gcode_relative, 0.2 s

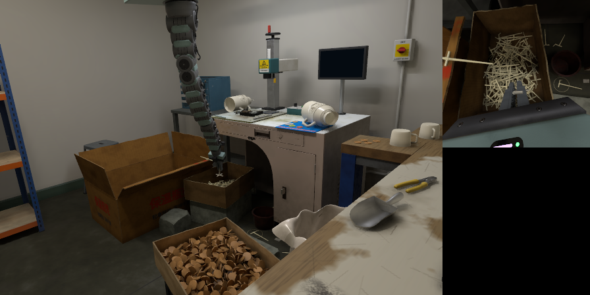R 428 241 432, 31 26 -91, 51 -86 -7, 7. Base. Camera -595 -1472 1154, 50 82 -27, 85 -53 -5

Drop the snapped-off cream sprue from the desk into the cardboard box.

G91 G1 X0.4 Y0.8 Z-4.0 A0.0 B0.0 C0.0 S0.0
